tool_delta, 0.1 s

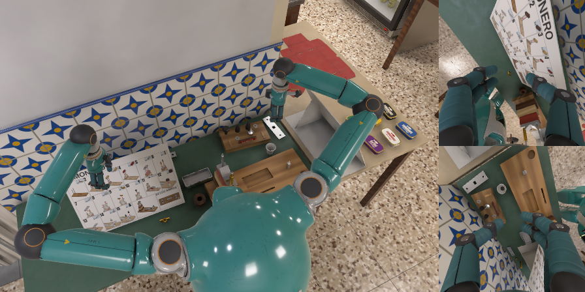R 205 988 842, -1 100 0, 3 0 -100, 28, tips 0 -23 145, 12 22 146, -12 22 146. L -400 993 567, 0 100 0, 10 0 99, 47, tips 0 33 145, 12 -32 146, -12 -32 146. Base. Camera 1336, -1 82 57, 100 1 0

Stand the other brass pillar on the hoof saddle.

R501499501500500500499t500500500i500500500m500500500 L499501499500500500499t500500500i500500500m500500500 B515478499
